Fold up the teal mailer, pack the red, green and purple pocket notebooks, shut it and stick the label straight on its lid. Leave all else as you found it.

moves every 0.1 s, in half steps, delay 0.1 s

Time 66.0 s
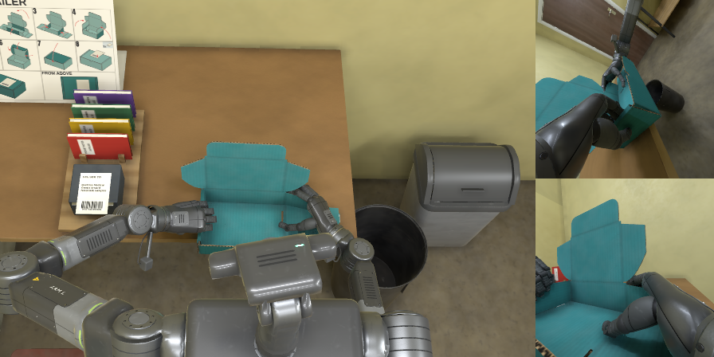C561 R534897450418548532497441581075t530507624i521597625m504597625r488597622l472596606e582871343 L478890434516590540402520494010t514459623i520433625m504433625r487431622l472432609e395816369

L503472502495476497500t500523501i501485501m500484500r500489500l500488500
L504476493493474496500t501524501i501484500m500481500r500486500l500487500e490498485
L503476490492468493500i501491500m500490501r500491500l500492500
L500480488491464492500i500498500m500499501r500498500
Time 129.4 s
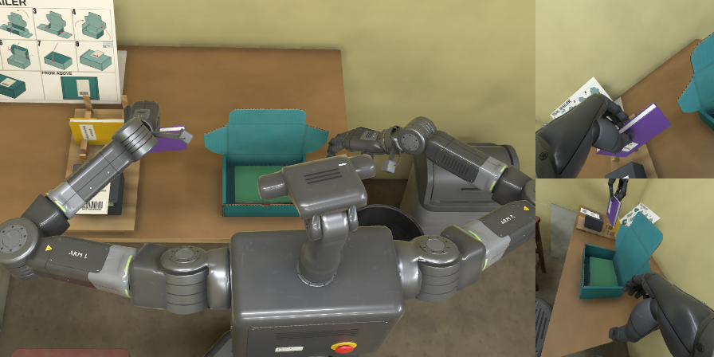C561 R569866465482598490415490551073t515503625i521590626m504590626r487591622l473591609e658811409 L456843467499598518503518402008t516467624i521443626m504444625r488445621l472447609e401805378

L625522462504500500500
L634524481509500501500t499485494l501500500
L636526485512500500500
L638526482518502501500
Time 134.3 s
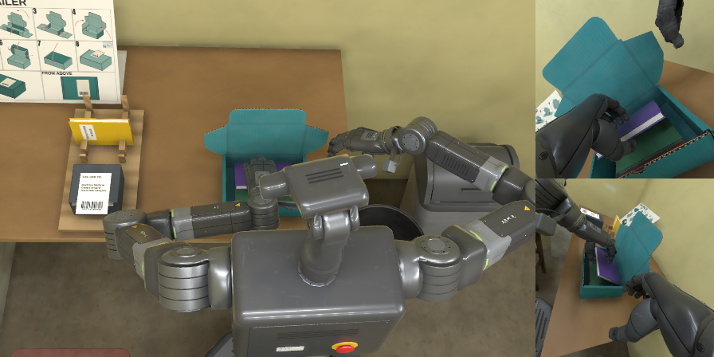C561 R569866465482598490415490551073t515503625i521590626m504590626r487591622l473591609e658811409 L519885461499596528503528404041t515484624i521428625m504429625r487431622l472429610e442846406

L499520486459500499500
L498514492459500499500t501497500e507486520
L500510493462500498500t500494501e507484523
L499494497473500498500t500493501e505486519
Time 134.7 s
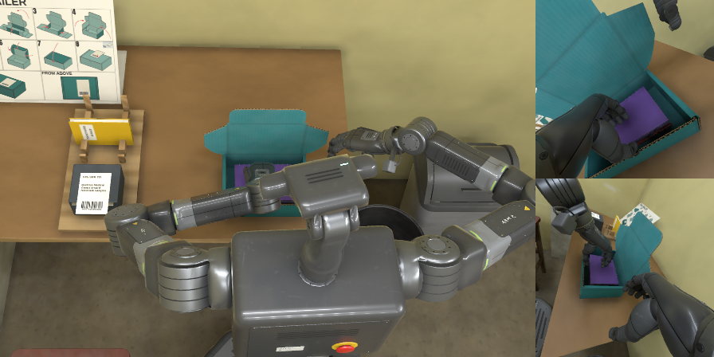C561 R569866465482598490415490551073t515503625i521590626m504590626r487591622l473591609e658811409 L519889458500600499503499400040t515483624i521428625m504429625r487427622l473426610e444844410

L497474498487502499500
L490450497502500501500
L482432494511500502500
L476430490516500500500
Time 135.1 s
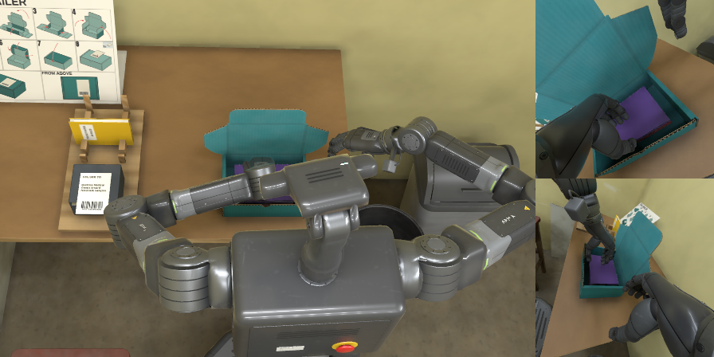C561 R569866465482598490415490551073t515503625i521590626m504590626r487591622l473591609e658811409 L517878457500600498503498400035t515478625i521428625m504429625r487427622l473426610e443841412

L471440490518500501500
L479464492512500500500
hold
hold
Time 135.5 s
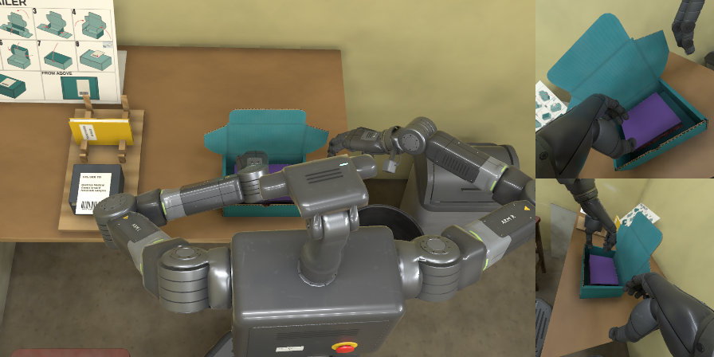C561 R569866465482598490415490551073t515503625i521590626m504590626r487591622l473591609e658811409 L514872457500600505503505400035t515478625i521428625m504429625r487427622l473426610e438839411

hold
hold
hold
L499500497
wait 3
R504496509497516510500t500505500i500495500m500495500r500495500l499494501 L499498502510504499500t500506500i500495500m500494500r500494500l500494500
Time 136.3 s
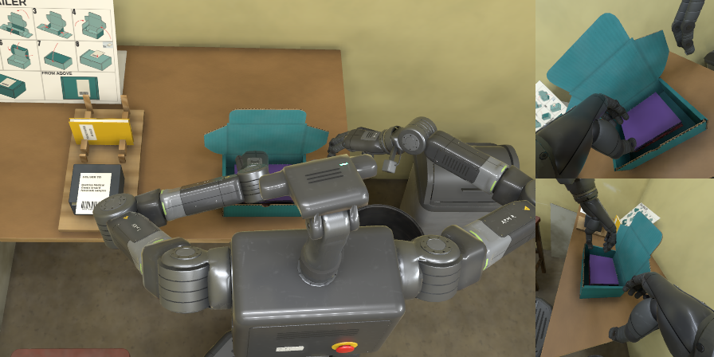C561 R569866465482598490415490551073t515503625i521590626m504590626r487591622l473591609e658811409 L514872457500600505503505400035t515478625i521428625m504429625r487427622l473426610e439839411

R510494518492534521500t500510500i500489500m500489500r500489500l499489501 L500498504519508499500t500511500i500489500m500488500r500489500l500489500
R517494526490550533500t500511500i500489500m500488500r500488500l499489500 L499500506527512497500t500516500i500485500m500484500r500484500l500487500e478498482
R519494527488558540500t500511500i500489500m500489500r500489500 L498500508533514496500t500514500i500486500m500486500r500486500l500490499
R518496525487560539500t500503500i500495500r500495500l500501499 L498500508533514496500
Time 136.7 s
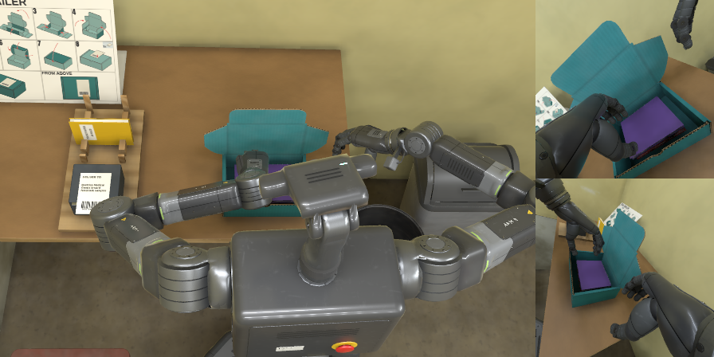C561 R572865470460591493438479575050t515514625i521579626m504578626r487579622l472578609e661811403 L515872459502598522495522403065t515493625i521413625m504413625r487412622l473411609e435839407

R516498521488558537500t500503500i500496500r500497500l500499500 L499498506532514498500r500497500l500496499
R510500518489552535500t500499500i500499500e509522466 L500498504530512497500
R510502515490550533500t500505499i500496499m500499499l500498500e501546459 L499500502527512497500
R506502513488546532500t500502500i500499500m500500499e493568452 L499500502527510497500
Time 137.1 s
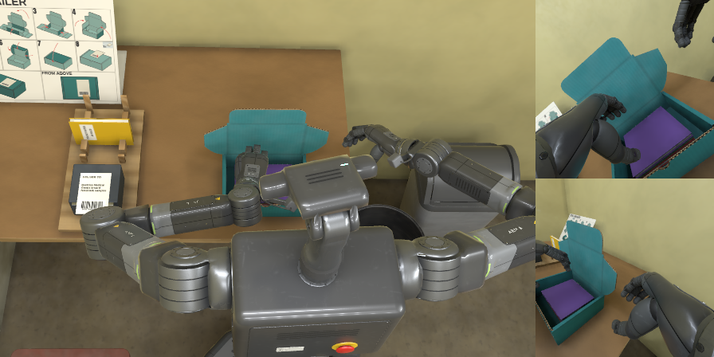C561 R573865474440580503472475593044t515516625i521575626m504575626r487576622l472578609e663816396 L515872461506592539488540409073t515497625i521409625m504409625r487409622l473408608e430840402

R506502513488548532500t500502500e481586445 L500504504530508497500
R505502515488550532500i500502500m500501500 L500510507534506494500
R504504516489556535500i500501500 L501516514535506493500
R505506519487560539500 L501522522534502494500e508520482
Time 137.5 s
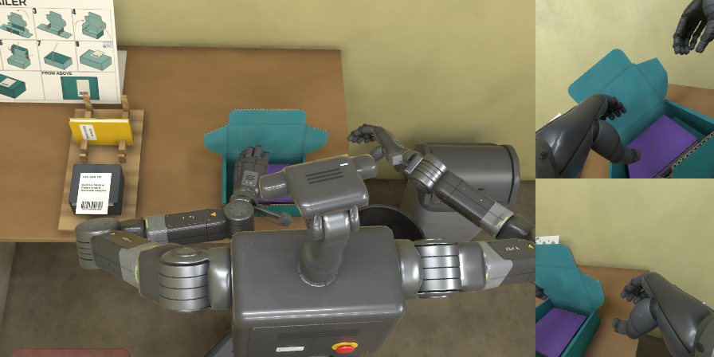C561 R574865478426563523515482597042t515518625i521575625m504575625r487576622l472578609e657835384 L516874463512579560485561422073t515497625i521409625m504409625r487409622l473407608e429843396

R504508521487560539500 L504526528528500496500
R501508531489552535500 L507526532
R491508546492536530500 L507526532
R479506571498512520500 L506524529501500498500
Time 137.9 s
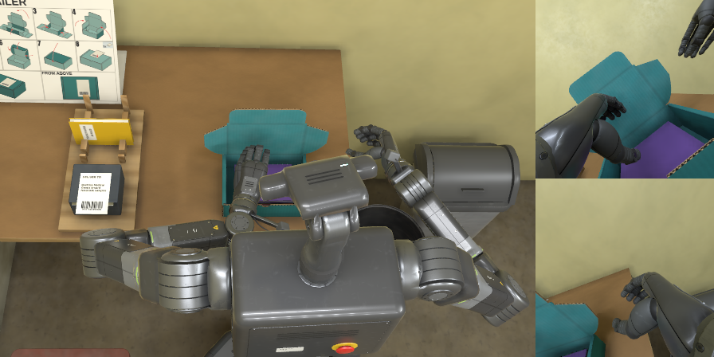C561 R575865484424548544548497587042t515518625i521575625m504575625r487576622l472578609e638857375 L517878469514571569486571431073t515497625i521409625m504409625r487409622l473407608e433846396

R468502581501496510500 L506522522
R455498561502492504500 L502522513
R441498533501494503500 L499520506
R440498511e460518525 L497516501
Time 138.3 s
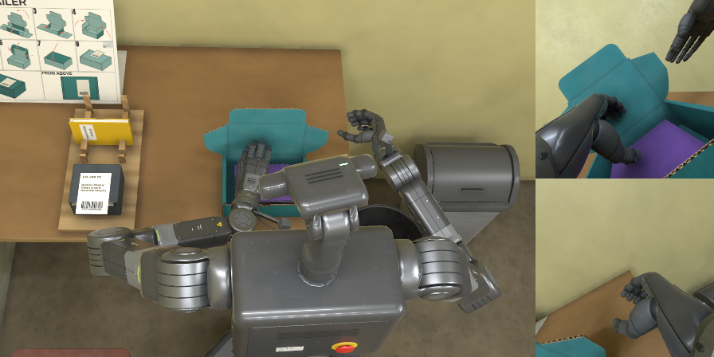C561 R568866497421542544548500588042t515518625i521575625m504575625r487576622l472578609e631859387 L518883473514570570486571431072t515496625i521409625m504409625r487409622l473407608e435848396

R452498502e466516515 L498514499r500499500
R474498501e481510505 L499512502t500505499
R490498501e493504500 Lt500508499
Lt500510499
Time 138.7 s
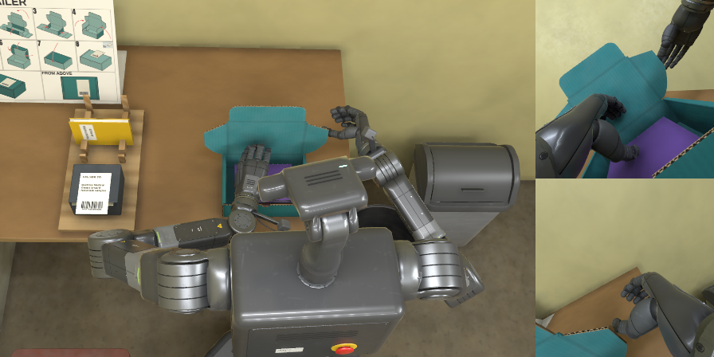C561 R560866498420542543548500588042t515518625i521575625m504575625r487576622l472578609e626861389 L518884473514570569487571431066t515490624i521409625m504409625r487409622l473407608e435848396

Lt500511499
Lt500512499
Lt500513499
R499500502 Lt500514500
R498500503 Lt500515499
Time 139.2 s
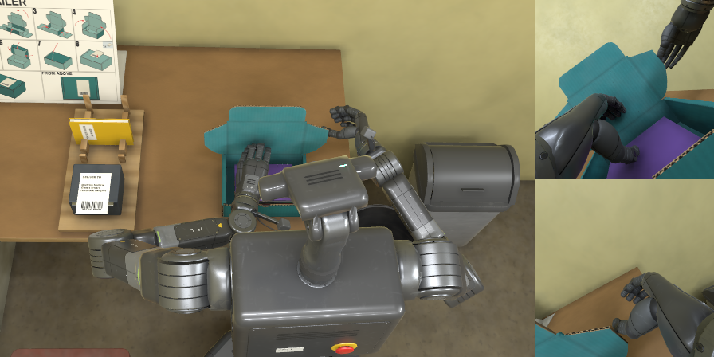C561 R560866498420542543548500588042t515518625i521575625m504575625r487576622l472578609e626861389 L518884473514570570487571431068t515492624i521409625m504409625r487410622l473407608e435848396

Lt500516499
hold
Lt500517498
Lt500517498r500498500
Lr500497499
R500498493 Lt500518497
R498496480
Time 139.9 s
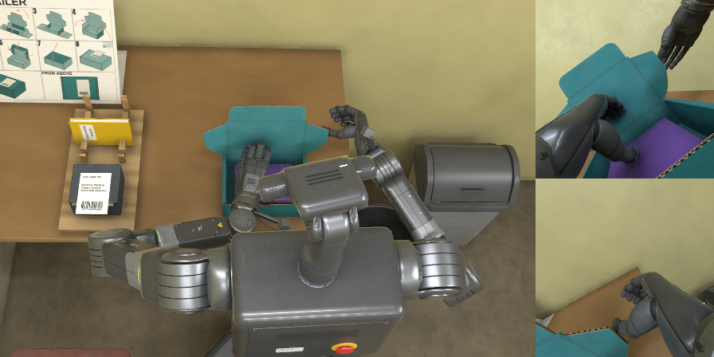C561 R560866498420542543548500588042t515518625i521575625m504575625r487576622l472578609e626861389 L518883473514570570487571431069t515493625i521409625m504409625r488410621l473407608e435848396

R495494469 L498514499r500497500
R492494463500498500500 Lt500517497
R489496463500492500500 Lt501516497m501500500
R485498466500488500500 Lt501515497
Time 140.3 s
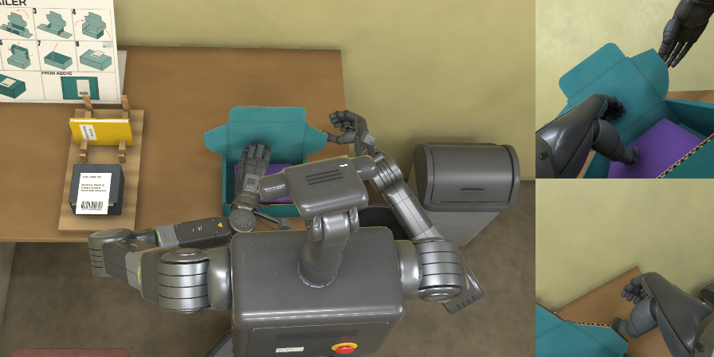C561 R559865491420542542547500588040t515520624i521575625m504575625r487576622l472578609e627862383 L518883473514570570487571431070t515494624i521409625m504409625r488410621l473407608e435848396

R479498473500482500500t500497500 L500514500r500496501
R471500478500474500500 Lt501514498
R467498485500470500500t500496500 Lt501513498
R465498493500466500500 Lt501514498
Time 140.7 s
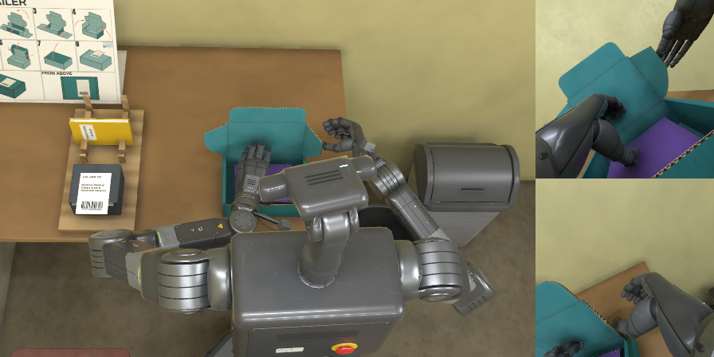C561 R553865485414542528531500595039t515522624i521575625m504575625r487576622l472578609e635857387 L518884473514570570487572432070t515494623i521409625m504409625r488409622l473407608e435849396

R460500497500464500500t500494500e550436569 L499512502497502501500r499497500
R460500502500464500500 Lt502514498
R459500503500470500500t501493501
R458498505500476500500t501495501
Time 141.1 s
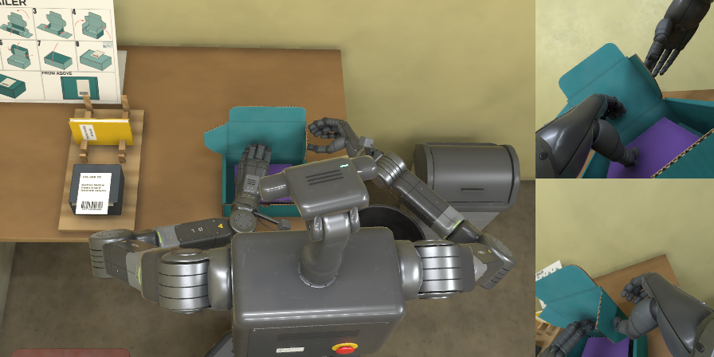C561 R546865484410542509509500600042t514519624i521575625m504575625r487576622l472578609e642844401 L518884473514570570486572431070t515494622i521409625m504409625r487408622l473407608e435848396

R460498504500482500500
R467498504498488499500t502498500 L498510499r500498500
R479498504t502500500
R490498501500498500500t502501500 Lr500499500
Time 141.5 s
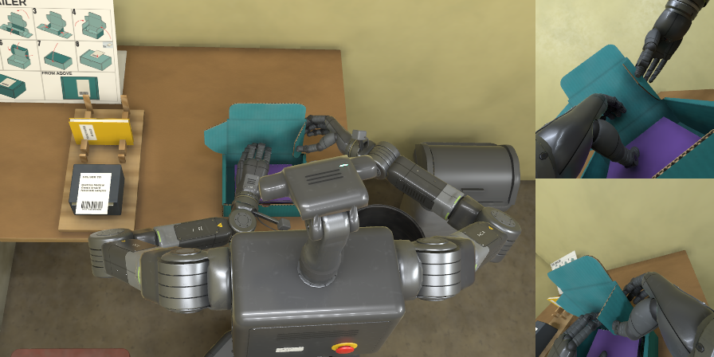C561 R539865484409542498498500600046t514514624i521575625m504575625r487576622l472578609e641839409 L518884473514570570486571431070t515494622i521409625m504409625r487408622l473407608e435848396

Rt502502500 Lt502514499
Rt502503500
Rt502503500
R495500501t501501500i500495500m500496500r500495500l500496500
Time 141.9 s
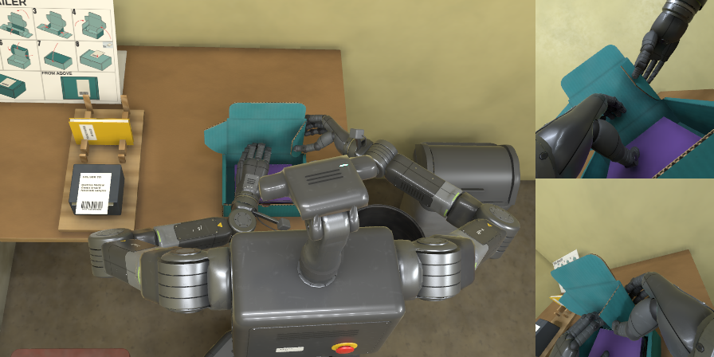C561 R539864484409542498497500600045t514515624i521575625m504575625r487576622l472578609e642839409 L518884473514570570486571431070t515494622i521409625m504409625r487407622l473407608e435848396

R488500500i500490500m500490500r500489500l500490500 Lr500501500
R485498498i500488500m500488500r500487500l500488500
R483498497i500489500m500488500r500489500l500489500
R485498498t501506500i500500499m500503500r500498500l500498500 Lr500501500
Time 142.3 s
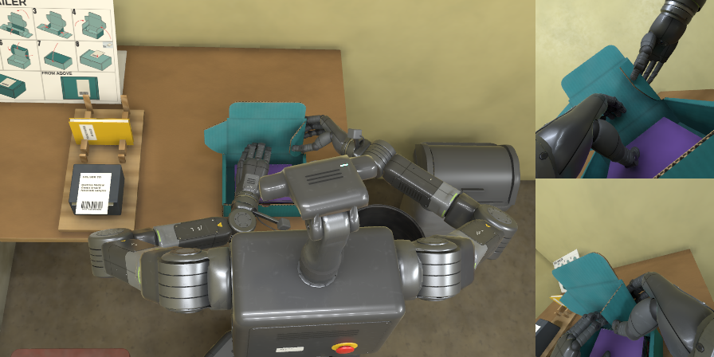C561 R537864484409542498497500600035t514515624i521566626m504565625r487565622l472567609e640841409 L518884473514570570486571431070t515494622i521409625m504409625r487408622l473407608e435848396

Rt502511499i500502499
Rt502516498i500500499m500503499r500499499l500502500
Ri500495499m500497499l500497500
Rt501508499i500492499
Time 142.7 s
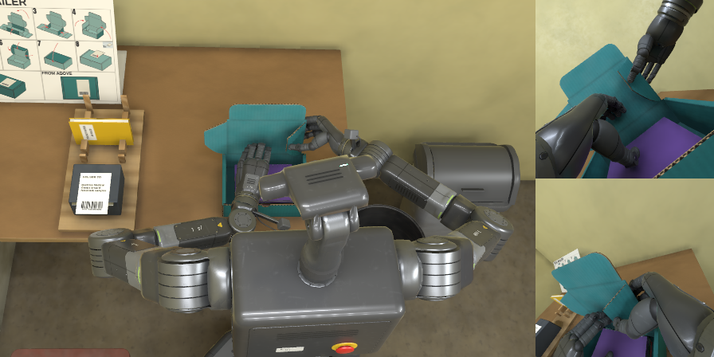C561 R536864484409542498497500600027t515525624i521566625m504568625r487564622l472566609e639842409 L518884473514570570486571431070t516494622i521409625m504409625r487409622l473407608e435848396

Rt500506499i500491498m500496499r501496499l500496500
Rt500507499i499491498m500496500l500497500 Lr500499500
Rt500509498i499492498r501496499
Ri499492498m500497500r500497499l500498500 Lr500498500
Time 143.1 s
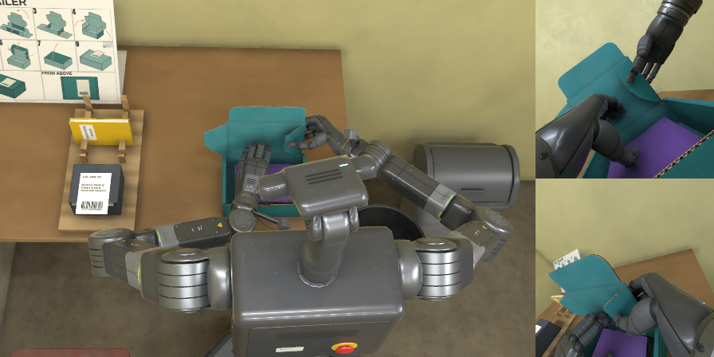C561 R536864484409542498497500600018t515529623i521561625m504562624r488561621l472562609e639842409 L518884473514570570486571431070t516494622i521409625m504409625r488410622l473407608e435848396

Rt500508498i500492498m500497499r500497499l500497500
Rt501508498i500491497m500497499r500497499
Rt501509498i500491497m500497499r500496499 Lm499500500r499497500
Rt501510497i500491497m500497499
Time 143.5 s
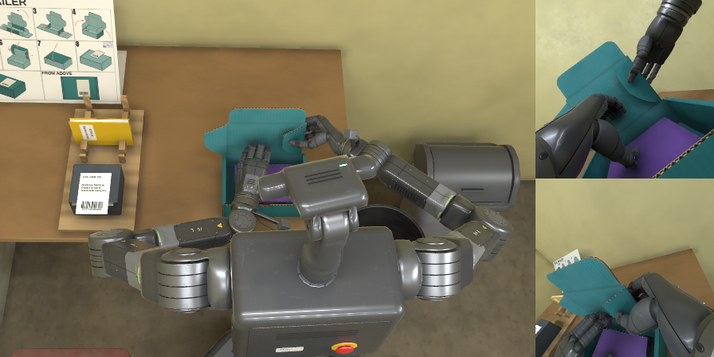C561 R535864484409542498497500600010t515534622i521558624m504560624r488559621l472559610e639842409 L518884473514570570486572432070t516494622i521409625m505410625r488410621l473407608e435848396

Rt501510497i500490497m500495499l500498500 Lm499499500r499496500
Ri499490497r500497499l500497500
Rt500507498i499490497 Lr499495500
Rt500508498i499490497m500496499r501497499l501498499
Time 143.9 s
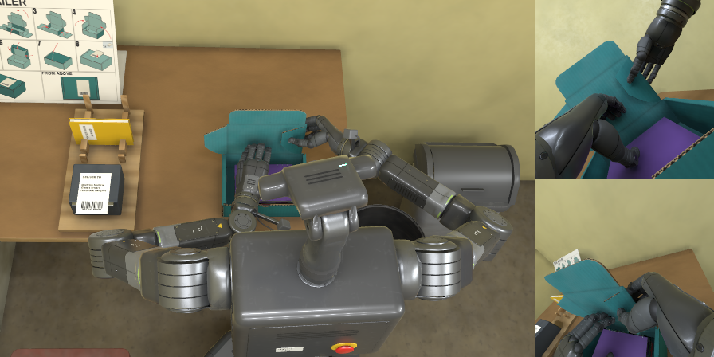C561 R535864484409542498497500600004t515537622i521556624m504557624r487557620l472557610e639842409 L518884473514570570486572432070t516494622i521409625m504410625r488411621l473407608e435848396

Rt500507498l501498499
Rt500504499i500495498m500498499r500499500l500499500 L498510499t500502501i500506500m500505500r500505500l500508501
R501500498t500501500i500500499m500500499r499500500l500500501 L498506496t500494502i500511500m500511500r500511500l500514501
R511500497t500499500i500502500m500502500r499501500l500501500 L498498492t499492502i500513500m500512500r500512500l500513501
R528500496t500499499i500502500m500503500r500503500l500502500 L495486485t499493501i500510500m500510500r500506500l500505500
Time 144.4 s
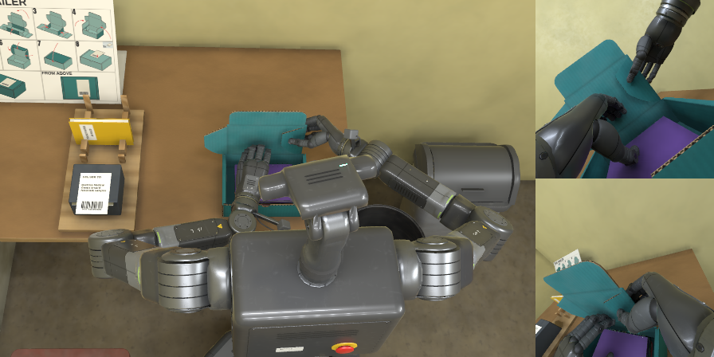C561 R536864484409542498497500600006t515535623i521556624m504557624r487557621l472557610e639841409 L518884472514571569486571431055t516489624i521419625m504419625r487420621l473420609e435848396

R549498492t500499499i500502500m500503500r500503500l500502500 L489472475t499493500m500505500r500505500l500502500e480486495
R565496487501502498500t500499499i500502500m500503500r500503500l500504500 L479462460t500501500i500501500m500501500
R569496481499510497500t500491501i500511500m500509500r500509500l499511500 L472456453501498498500t501491499i500507499m500504499
R568500471498522492500t500483502i500519500m500515501r500514501l499518500 L465456449499496495500t500498500i500501500m500501500
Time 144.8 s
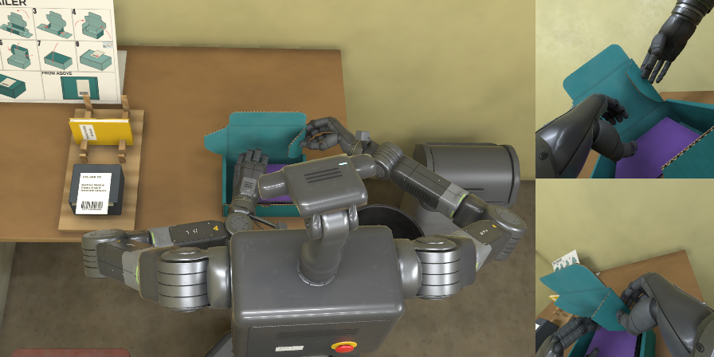C561 R546864483410543499499500600012t515533622i521560625m504561624r487561621l472560610e648836404 L515879467514571569486571431046t515485624i521424625m504424625r487424621l473422609e429845393

R565502464501530487500t500479502i500522500m500515501r500517501l500519500 L455460457495490485500t501493499i500503500m500502500
R557502462513526478500t500479501i500519500m500516501r500519501l498521499 L436472471487476462500t500502501i500497501m500499501e462482459
R540502456529512471500t500483500i500514500m500517500r500514501l500517498 L418484486481462438500e465484454
R514504448544490461500t500490500r500512500l501511498 L411490494476452426500e466484452
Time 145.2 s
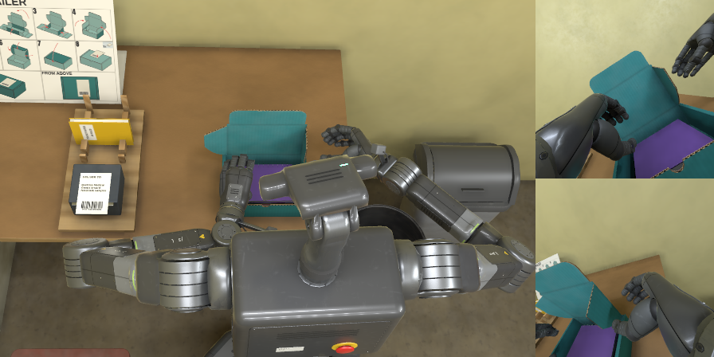C561 R559865476416552516515493599057t515510624i521584625m504580625r487582622l471585610e650844385 L504872459520572567508567426040t515480624i521426625m504425625r488424621l473422609e421841384

R496508440556472452500 L410494496476450423500e468480456
R487512432562462446500 L409496493474448422500
R483516427562462446500 L414498493475452425500
R476518426558466448500 L419498496477456429500
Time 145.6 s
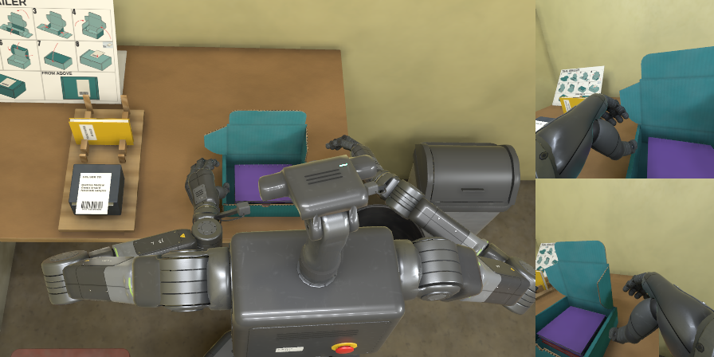C561 R559868461436571528483451585072t515503624i521590625m504590625r487591622l472593608e654842377 L484871457537567564567528431042t515482625i521425626m504425626r487424621l473422609e414836375

R462518434551476453500 L425498509484468437500
R432514458537502464500e432574458 L435494539493496456500
R404506481526528476500e372616453 L443488566504520477500
R391500496519542483500e327622447 L448484576510530487500
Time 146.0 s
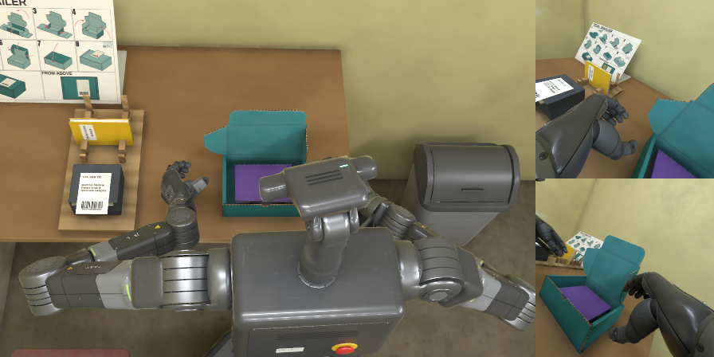C561 R550872452454576546464437569072t515503624i521590625m504590625r487591622l472593608e641855367 L473869462552557564578500437042t515482625i521425626m504425626r487424621l473422609e406825370

R392498502518544485500e307600442 L452484578511532490500
R405504516516538489500 L461486579511532490500
R419510536512530491500e351540493 L471488581510528492500e508512518
R441518561508520495500e421518556 L494494578509522493500
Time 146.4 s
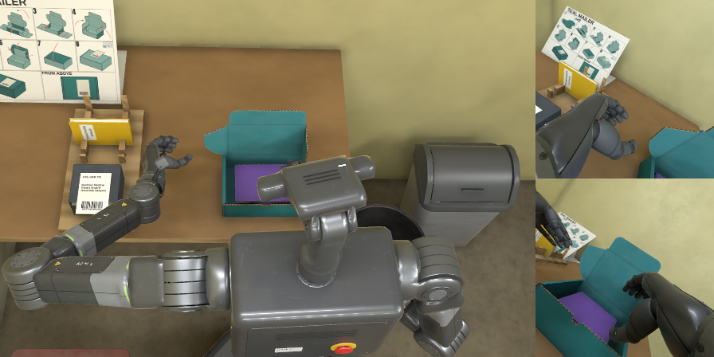C561 R528872456479572566479431569072t515503624i521590625m504590625r487591622l472593608e605871360 L463866479570547553561499421042t515482625i521425626m504425626r487424621l473422609e405821372

R462526577504510500500e462508584 L511496576508516495500
R479534576503504502500e476502569 L523500571505512496500
R483536560 L529500561504508498500
R489534538500500500500 L540500535
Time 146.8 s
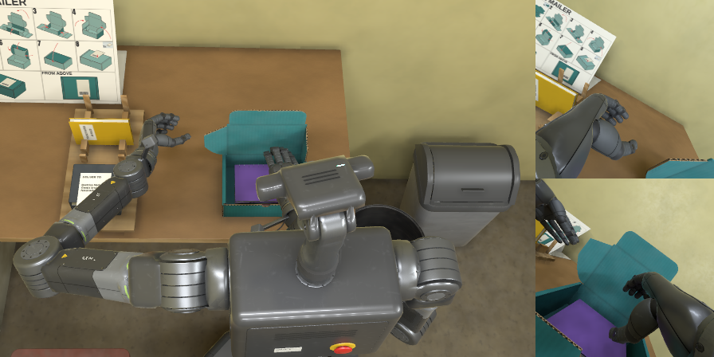C561 R522878469482571569482429568072t515503624i521590625m504590625r487591622l472593608e598872373 L466866492577543548553500415042t515482625i521425626m504425626r487424621l473422609e409826382

R494532522 L550498513
R498526511 L550496502
R501518505 L539498500500500500500
R505516503r500501500 L523500500
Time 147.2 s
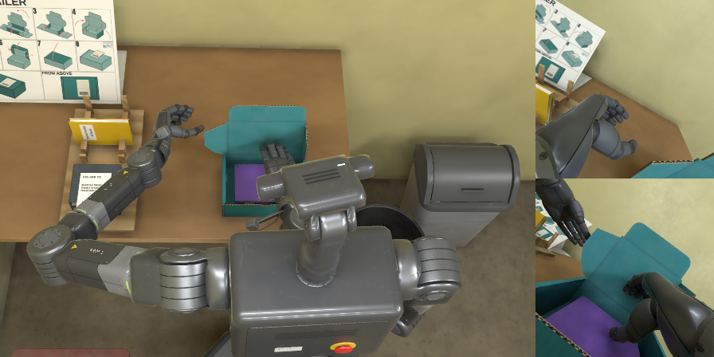C561 R520883473482570569482429568069t514506624i521590625m504590625r487590622l472593608e596872375 L475866495577542548553500415042t515482625i521425626m504425626r487424621l473422609e413829387

Rt501495500
Rt501492500
Rt501490500
Rt501489500
Rt501488500
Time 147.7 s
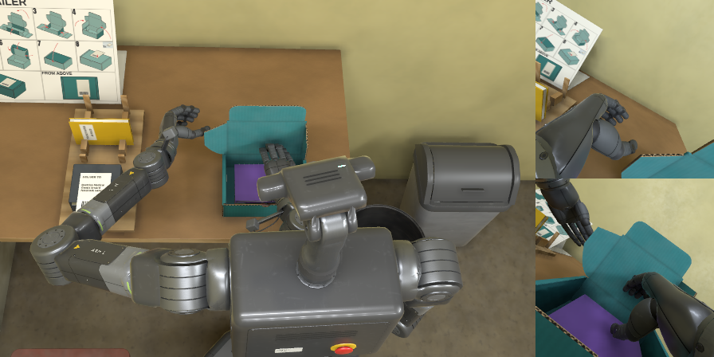C561 R520884473482571568482429568066t515509625i521590625m504590625r487590622l472593608e596872375 L477866495577542548552500415042t515482625i521425626m504425626r487424621l473422609e413829387

Rt501486499r500502500 L502500504
Rt501485499 L503502506
Rt501484498
Rt501483498r500502499 L504500505
Rt501482498
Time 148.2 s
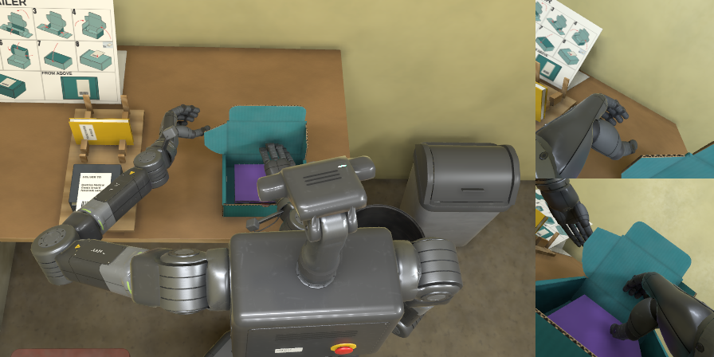C561 R520884473482571568482429568067t515508625i521590625m504590625r487590622l472593608e596872375 L477866495577542548552500415042t515482625i521425626m504425626r487424621l473422609e413830387

R503512502t501482498r500503499
Rt501481498
Rt501481497 L503498495
R503514502t501480497r500503500 L505496487
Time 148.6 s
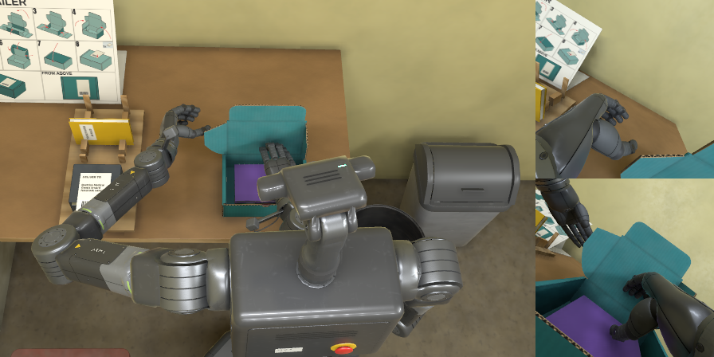C561 R520883473482570569482429568068t515507625i521590625m504590625r488591621l472593608e596872375 L477866495577542548552500415042t515482625i521425626m504425626r487424621l473422609e413830387

Rt501479497 L507494476500502500500
R503516502t501479497r500503501 L509494468500504500500
L513494466500506500500
Rt502480496 L518498469500510500500
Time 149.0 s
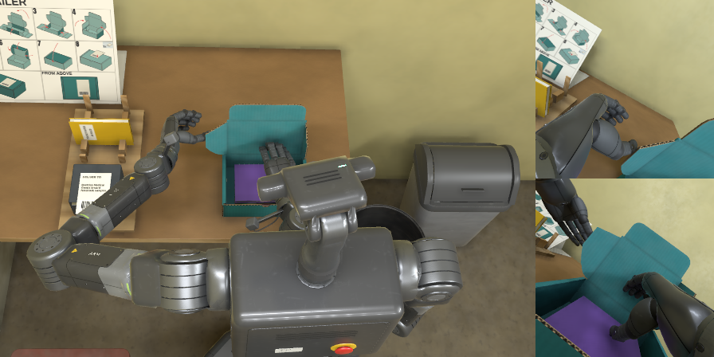C561 R520883474482570569482429568069t515506625i521590625m504590625r488591622l472593608e596872375 L479865489578542546551500414042t515481625i521425626m504425626r487424621l473422609e411829383

L521498475500516500500
Rt502480495 L526500480500524500500t500501500
L533498487500530500500t499501499
Rt502482496r500504500 L537500492499532502500t499503499
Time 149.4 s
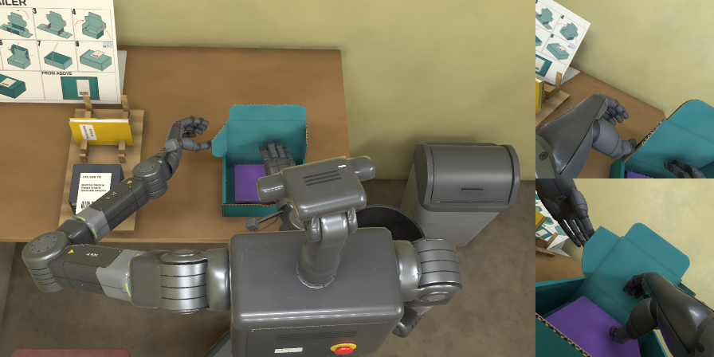C561 R520883474482570569482428568070t515505624i521590625m504590625r488591622l472593608e595872375 L484865484584542534537500407038t515478624i521425626m504425626r487424621l473422609e410826383

Rt503485497 L540500498499534502500
L545500503500536500500t500507501
L545500506500534500500t500508501
L544498508499528502500t501508501
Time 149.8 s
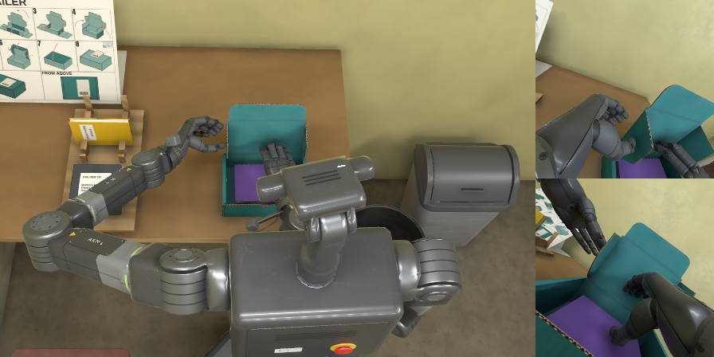C561 R520883474482570569482429568070t516505623i521590625m504590625r488592622l472593608e595872375 L492865483590542513514501401041t514481624i521425626m504425626r487424621l473422609e411819393

L542498508499520502500
Rr499501500 L535498507500512500500
L526500506500508500500
Rt502485498 Lt502499501
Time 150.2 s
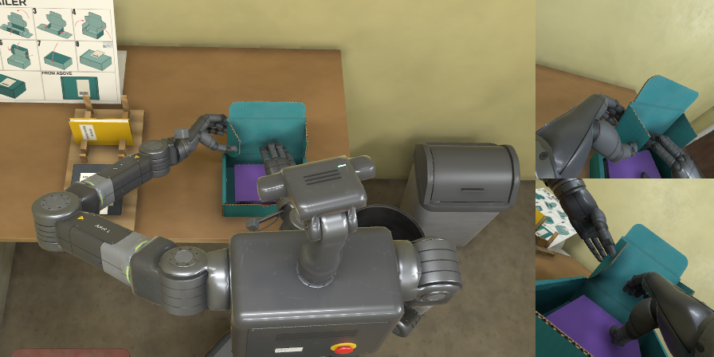C561 R520884474482570569482429568070t516505622i521590625m504590625r488593622l472593608e596872375 L499864483591542502502500400046t514486624i521425626m504425626r487424621l473422609e414816400

Lt502498501
Rr499500500
Rr500499500 Lt502497500
L503498502t501499500i500504500m500503500r500502500l500503500
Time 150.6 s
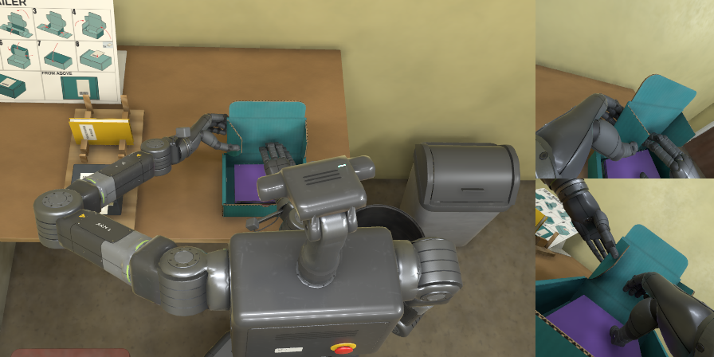C561 R520884474482570569482429568070t515505622i521590625m504590625r487593622l472593608e596872375 L499864483591542502502500400045t515485625i521425626m504425626r487424621l473422609e414816401

L509498501i500510500m500509500r500508500l500508500
Rr500499500 L515498502i500513500m500513500r500512500l500512500
L519500499t500499500i500512500m500513500r500512500l500512500
L519500499t501492499i500501499m500498499r500504500l500504500
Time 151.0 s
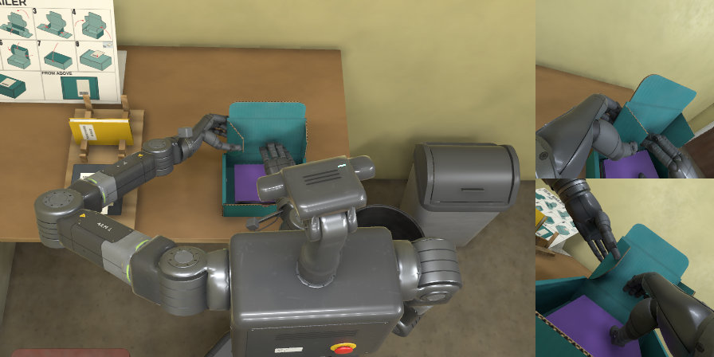C561 R520884474482571569482429568070t515505622i521590625m504590625r487591622l472593608e596872375 L501864483591542502502500400034t514484625i521436626m504436626r487435622l473433609e414816401

Rt503485498 L514500499t502488498
Rr500501500 Lt502483498i500503499m500499499r500499500l500499500
Li500507498m500504499r500505500l500504500
Lt501491499i500510498r500505500l500505500
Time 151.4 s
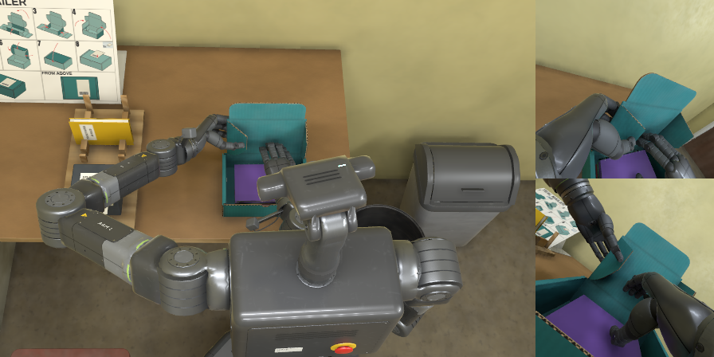C561 R520884474482571569482429568070t516505622i521590625m504590625r488591622l472593608e596872375 L503864483591542502502500400022t515472624i521435626m504435625r487436622l473435609e415817402

Lt501492498i500511497m500504499r500506500l500505500
Lt501492498i500511497m500504499r500503499l500503500
Lt501491498r500503499l500502500
Lt500491498i500509497m500503500r501504499l500502500
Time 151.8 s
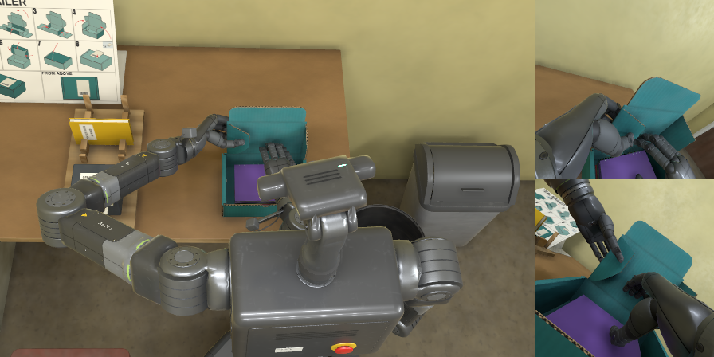C561 R520884474482570569482429568070t516505622i521590625m504590625r488589621l472593608e596872375 L503864483591542502502500400012t516468623i521441624m504439624r487441621l473440609e415817402

Rr500503500 Lt500491498i499509497m500503500l500502500
Rm501501501 Lt500491498i499510497m500503500r501503499l500502500
Rr499504501 Lt500491497i499511496m500504499r500504498l500502500
Rt502485498 Lt501491497i500512496m501504499r500504498l500503500
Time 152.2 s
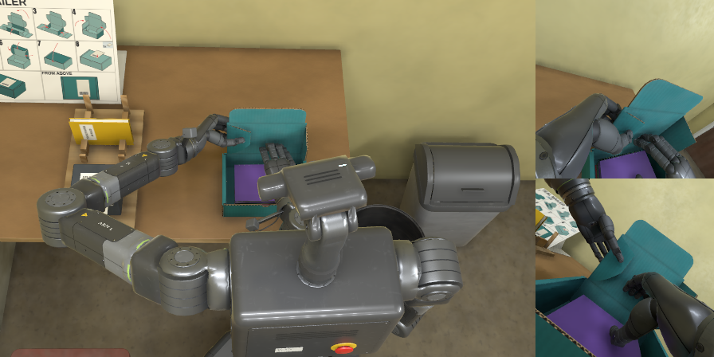C561 R520884474482570569482428568070t516505622i521590625m504589625r488589621l472593608e595872375 L503864483591542502502500400005t515462622i520443624m504442624r488443621l473442609e415817402

Rr499505501 Lm501504499
R503508499t502483498i500505500m500507500r499510500l500504498 Lt500495498i500507498m500502499r500502499l500501500
R501496494t502477498i500509501m500514500r499516499l500508496 L498498499t500499500i499500500m499500500r501500500l500499500
R501484487t501472496i500514500m500522499r499525497l500510495 L492498498499500502500t500501500i499498500m499498500r500499500l500498500
R502478478500500500500i500510499m500521498r499526496 L481496496499500509500t500501500i500498500m500497500r500498500l500497500
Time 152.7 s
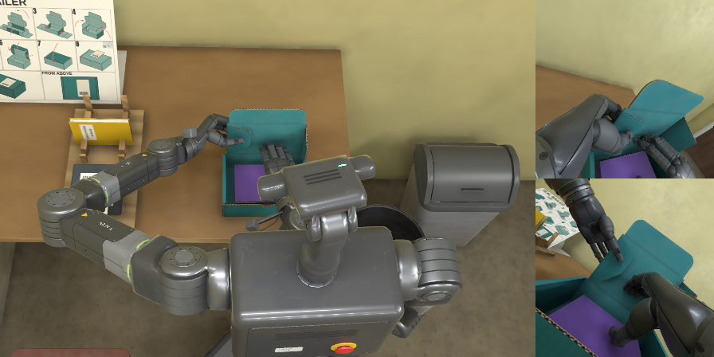C561 R520882472482570569482429568082t517500623i521598626m504597626r488595622l472598605e595872374 L502864484591542502502500400006t515463622i520443625m504442624r488443621l473443609e415816402

R503482479503502499500i500506499m500517497r499520495e508500491 L469494493499500521500t500502500i500499499m500498500r500498500l500497500
R503488488508504502500t500489496m500506498r499511497l500502499e511500502 L451490492499500534500t500501500i500499499m500498500r500497500l500496500
R502492497514506504500t501495498m500495501r500499501e510498511 L446484494499500541500t500508500i500492499m500492500r500490500l500493500
R503494502517508503500t503500500m500491502r501491503e501498505 L452468502502498540500t500517501i500484500m500487501r500488500l500487500
